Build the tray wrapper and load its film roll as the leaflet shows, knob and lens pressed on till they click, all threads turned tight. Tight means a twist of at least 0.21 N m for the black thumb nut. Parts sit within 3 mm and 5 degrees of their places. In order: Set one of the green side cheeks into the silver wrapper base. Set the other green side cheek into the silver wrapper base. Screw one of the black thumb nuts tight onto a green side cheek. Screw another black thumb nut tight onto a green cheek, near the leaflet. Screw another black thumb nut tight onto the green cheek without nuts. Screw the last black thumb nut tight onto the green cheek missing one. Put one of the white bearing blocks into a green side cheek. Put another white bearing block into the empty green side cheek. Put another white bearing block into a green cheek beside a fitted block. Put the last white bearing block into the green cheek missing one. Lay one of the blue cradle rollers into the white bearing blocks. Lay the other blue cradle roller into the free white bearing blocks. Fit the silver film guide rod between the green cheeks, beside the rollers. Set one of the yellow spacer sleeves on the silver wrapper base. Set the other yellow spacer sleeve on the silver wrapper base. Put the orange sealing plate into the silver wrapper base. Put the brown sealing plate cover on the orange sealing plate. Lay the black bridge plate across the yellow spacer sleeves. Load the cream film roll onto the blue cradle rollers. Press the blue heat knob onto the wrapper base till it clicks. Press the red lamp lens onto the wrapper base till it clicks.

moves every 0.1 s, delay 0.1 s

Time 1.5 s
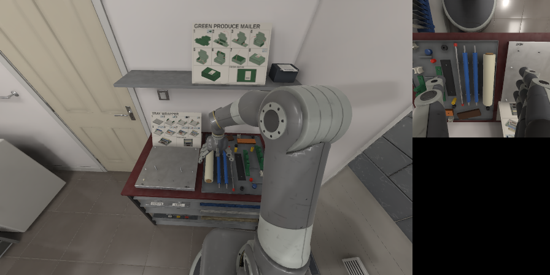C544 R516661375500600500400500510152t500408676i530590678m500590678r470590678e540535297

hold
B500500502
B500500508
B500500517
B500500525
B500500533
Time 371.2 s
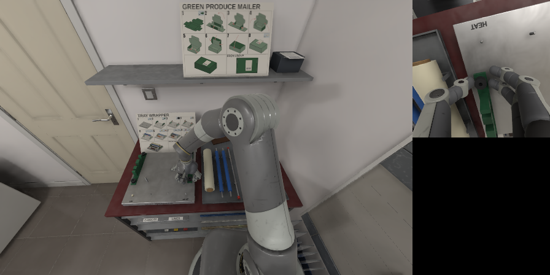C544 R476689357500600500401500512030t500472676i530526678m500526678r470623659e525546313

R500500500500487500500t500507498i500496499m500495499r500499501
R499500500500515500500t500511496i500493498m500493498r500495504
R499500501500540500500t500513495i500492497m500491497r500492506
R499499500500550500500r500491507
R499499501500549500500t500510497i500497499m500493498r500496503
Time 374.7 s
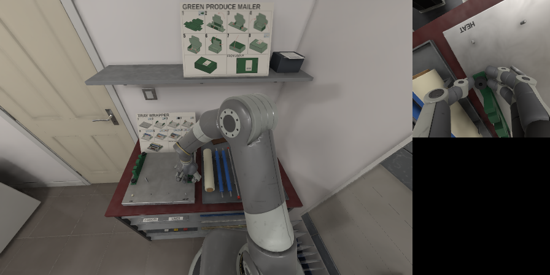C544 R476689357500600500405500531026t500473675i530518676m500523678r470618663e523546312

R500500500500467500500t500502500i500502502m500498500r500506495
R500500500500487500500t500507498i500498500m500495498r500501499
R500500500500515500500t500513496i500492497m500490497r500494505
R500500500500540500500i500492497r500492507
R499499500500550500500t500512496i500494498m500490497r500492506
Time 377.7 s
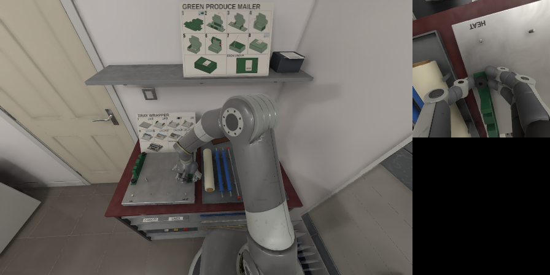C544 R476689357500600500401500515028t500473675i530516676m500524678r470617663e525546313

R500500499500483500500
Ri500505501r500501499
R500500500500499500500i500507501m500501500r500504497
Ri500506501
Rt500503501i500499502m500496501r500506495
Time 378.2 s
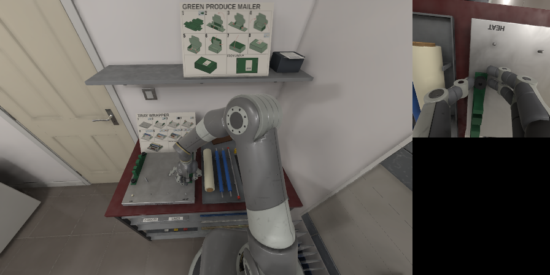C544 R476689357500600500400500491028t500473675i530521676m500524678r470620661e527547315

Ri500499502
Rt500499500i500497501m500495500r500503497
Rt500502499i500499499m500498499
Rt500511496i500493497m500493497r500498501
Rt500520493i500487495m500486495r500496503
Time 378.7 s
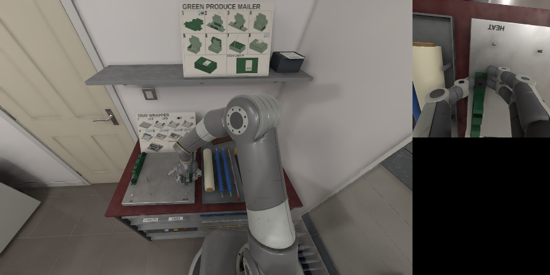C544 R476689357500600500400500492024t500474676i530519677m500521678r470622659e527547315

Rt500523491i500485494m500483493r500494505
Rr500494504
R499499500500507500500t500521491i500493498m500480493r500495503
R498499501500520500500i500497500r500496502
R498499501500528500500m500478492
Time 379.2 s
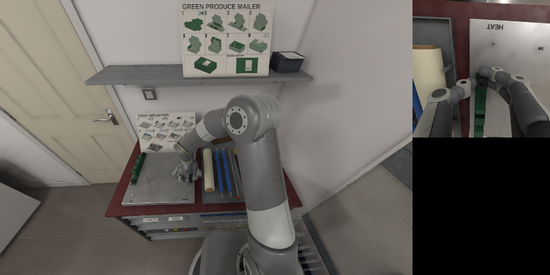C544 R476689357500600499400500500020t500478675i530503671m500521678r470607671e527547314

R498499501500531500500t500521492r500503498
R498499501500532500500
R498499501501531500500
R498499501501527500500
R498499501500519500500t500518492i500501500m500479492r500503498
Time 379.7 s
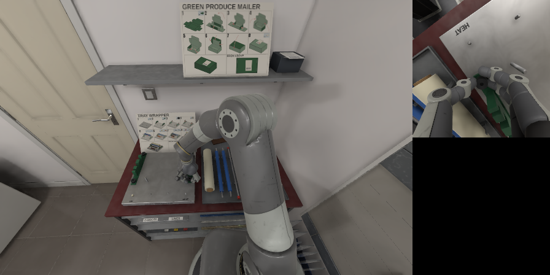C544 R476689357500600500416500555019t500479675i530502672m500522678r470605672e523546312

R499499502500510500500t500517493i500502501m500480493
R499499502500504500500t500516493m500481493
Ri500502501
Rt500516494
hold
R500500500500500500500
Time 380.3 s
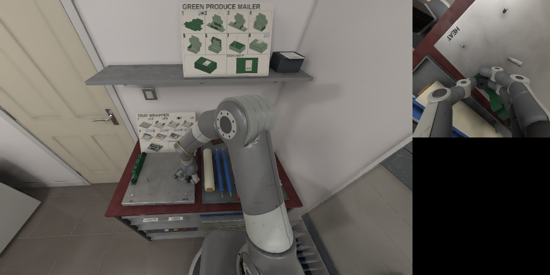C544 R476689357500600499424500565020t500478675i530504673m500522678r470605672e522546311

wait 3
Rt500509496m500488496r500502499
Rt500502500m500498500r500501500
Rt500499500i500501500m500501500
Rt500498500i500503500m500502500
Rt500497499i500504500m500503499
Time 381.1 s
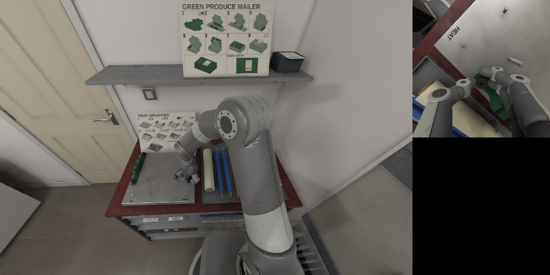C544 R477689357500600499424500565023t500477676i530505673m500524679r470605672e522545311

Rt500494500i500510502m500505500r500504497
Rt500494500i500515504r500512492
Rt500497500i500515504m500501500r500510493
Rt500499500i500511503r500516488
Ri500506502
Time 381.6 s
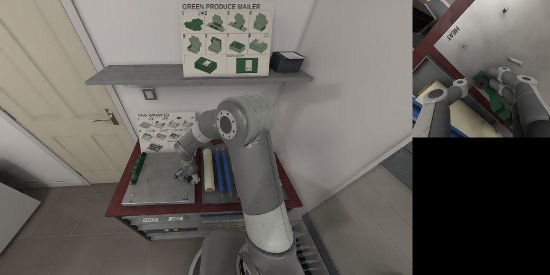C544 R477689357500600499424500565033t500471675i530521677m500527678r470611668e522546311

Ri500503501r500507494
Ri500502501r500505495
Rr500505496
Ri500501500
Rm500499500
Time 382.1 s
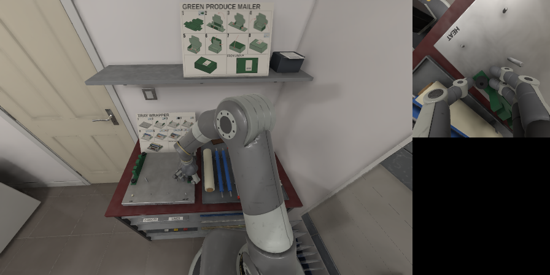C544 R477689357500600499424500565033t500471676i530526678m500527678r470623658e522546311

R500500500500494500500t500501500i500499500
R500499500500476500500t500504499i500496499m500496499r500497503
R500499501501461500500t500507498i500493498m500494498r500493506
R500499501501457500500t500500501i500501500m500499500r500500499
R500500500500462500500t500498501m500502501
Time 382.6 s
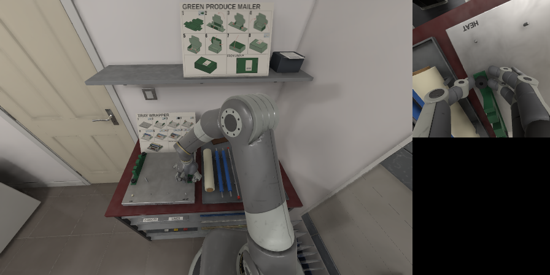C544 R476689357500600500404500528025t500475675i530522677m500524677r470621661e524546312

R500500500500475500500t500497501
R501500500500487500500r500503498
Rt500499500r500501500
hold
R500500500t500502500i500498500m500497500r500499501
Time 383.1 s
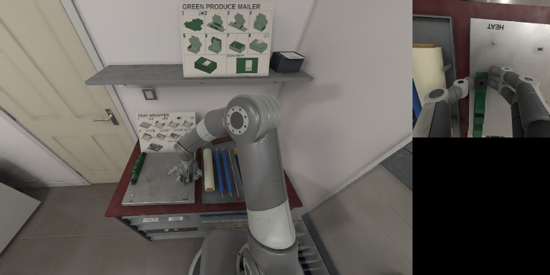C544 R476689357500600500400500495030t500472676i530526678m500525678r470625656e527547314

Rt500510500i500495500m500495500
Rt500507500m500495500
Ri500495500m500495500
Rt500498499i500495500m500499499
Ri500495500
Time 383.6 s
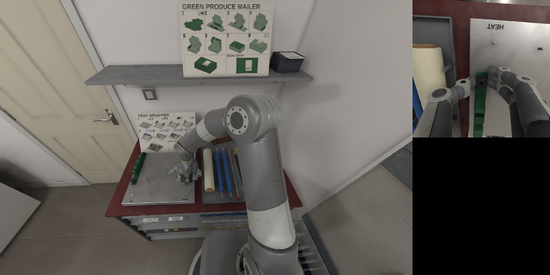C544 R476689357500600500400500495023t500476676i530520678m500522679r470625657e527547314

Rt500509497i500496498m500493497r500498501
Rt500519494i500491496m500486496r500495504
Rt500526489i500486493m500480493r500493506
R500499500500510500500t500524490i500488495r500492506
R499500500500521500500i500493497m500478492r500492506
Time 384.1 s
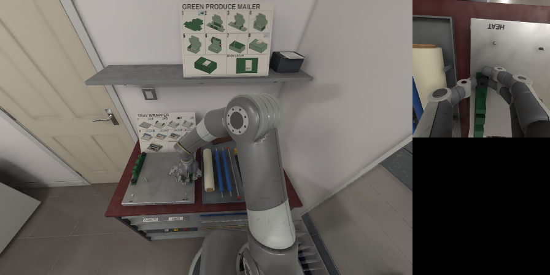C544 R477689357500600500400500497020t500480675i530507673m500523678r470619662e527547314

R498499500500527500500t500521491i500498500r500492506
R498499500500529500500r500492505
R498500500500529500500r500492505
R498499500500529500500r500492505
R498499501500524500500r500492505
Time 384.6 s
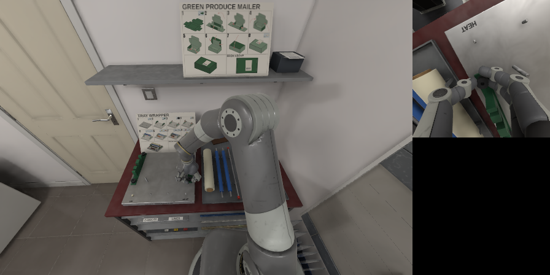C544 R477689357500600500411500546021t500480675i530503672m500524678r470607670e524546312

R498500501500516500500r500492504
R498500501500509500500
Rm500476491r500496502
Rr500496502
hold
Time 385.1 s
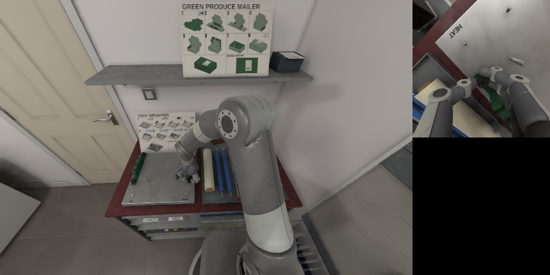C544 R477689358500600500422500562021t500480675i530503672m500524679r470597676e522545311

R500500500500500500500
hold
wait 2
R500500500500500500500
hold
hold
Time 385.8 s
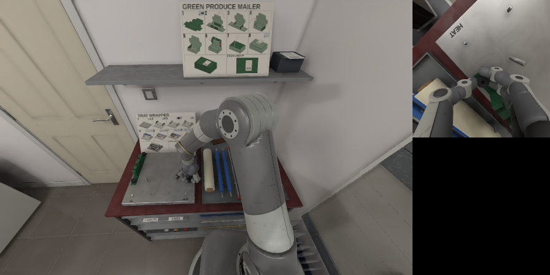C544 R478689358499600500421500562020t500480675i530503672m500524679r470595677e523545311

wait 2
Rt500511496m500486496
Rt500501500m500498500
Rt500499500i500501500m500501500
Rt500498500i500503501m500502500
Rt500497499i500505500m500503499
Rt500494499i500512502m500505499r500507497
Rt500493500i500516504r500517491
Rt500495501i500515505m500500499r500519489
Ri500511504m500497500r500515490
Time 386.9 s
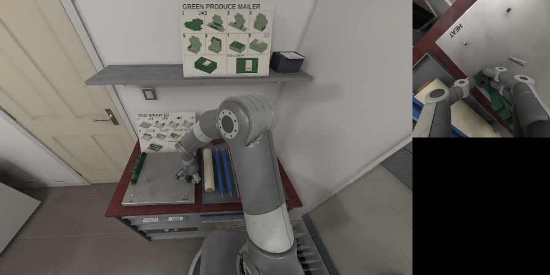C544 R478689358500600500422500562033t500474675i530514674m500530678r470602673e523545311

Rr500512491
Ri500504501r500511491
hold
Rm500499500
Rr500502498
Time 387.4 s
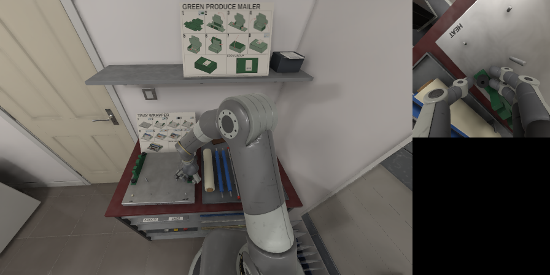C544 R478689358500600500422500562033t500471676i530526678m500527678r470622659e523545311

hold
R499500500500494500500t500501500m500499500r500501499
R498499499500479500500
R498499499500467500500
R499499499500463500500
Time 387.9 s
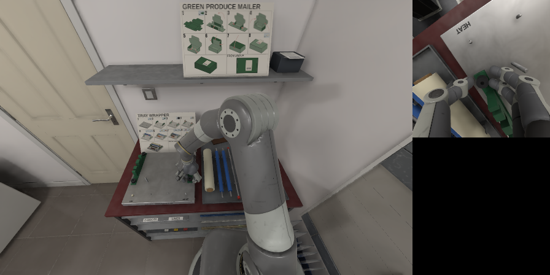C544 R477689357500600499410500544031t500472676i530526678m500526678r470624657e524546311

R500500500500468500500
R500500500500479500500
R500500500500489500500
R500500500
hold
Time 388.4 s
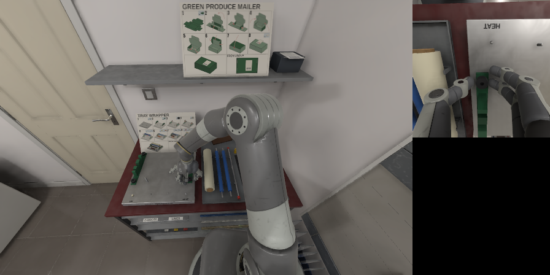C544 R477689357500600500400500502031t500472676i530526678m500526678r470624657e527547314

Rt500503500i500497500m500497500
Rt500512500i500488500m500488500
Rt500506499i500496499m500495499r500499501
Rt500513495i500491496m500489496r500494505
Rt500521489i500486493m500481491r500493506
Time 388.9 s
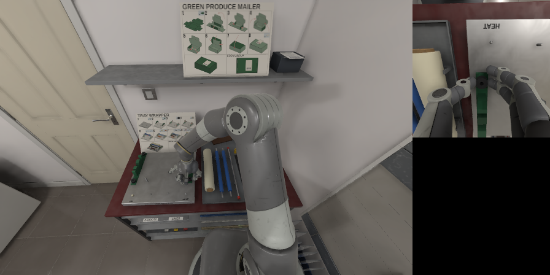C544 R477689357500600500400500502023t500477676i530519677m500523679r470624657e527547314

Rt500524488i500484493m500478491r500492506
Rt500525488i500486495m500474490r500492506
R499498500500507500500t500524489r500492506
R499498500500515500500m500473490r500492505
R499499500501518500500t500524489i500499500r500492505
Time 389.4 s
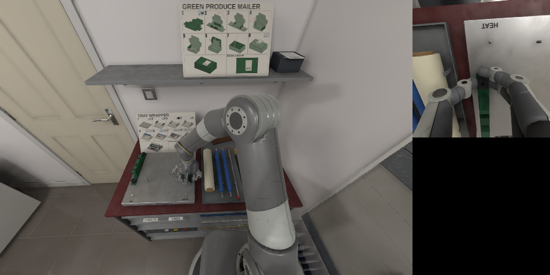C544 R477689357500600499401500510020t500481674i530501670m500524678r470612667e527547314

R498498500501519500500m500472489r500492505
R498498500500520499500r500492505
R498499500500520499500i500499500m500471489r500492504
R498499501500517500500r500493504
R498499500500513500500r500494503
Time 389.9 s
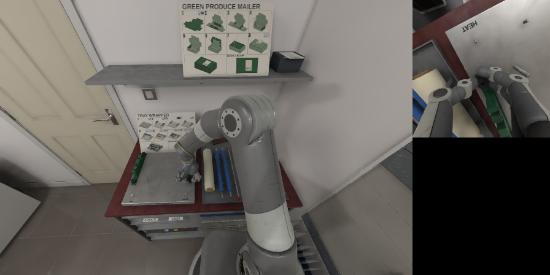C544 R477689357500600500410500543020t500481674i530500670m500524678r470599674e524546312

R498499500500508500500
hold
hold
R500500500500500500500
hold
